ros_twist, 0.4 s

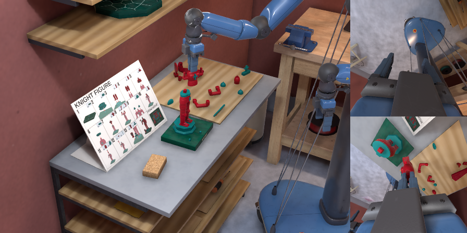R 626 -39 1131, 0 1 -100, 41 -91 -1, 9. L 132 215 1010, -7 1 -100, 0 -100 -1, 78. Base. Camera 849 1809 2170, -7 -82 -57, -100 8 1

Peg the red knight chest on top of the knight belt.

right_twist: {linear: {x: 0.048, y: 0.105, z: 0.065}, angular: {x: -0.01, y: -0.01, z: 0.71}}
right_gripper: {position: 0.000}
left_twist: {linear: {x: 0.000, y: 0.000, z: 0.000}, angular: {x: 0.00, y: 0.00, z: 0.00}}
left_gripper: {position: 0.078}
cmd_vel: {linear: {x: 0.000, y: 0.000}, angular: {z: 0.000}}
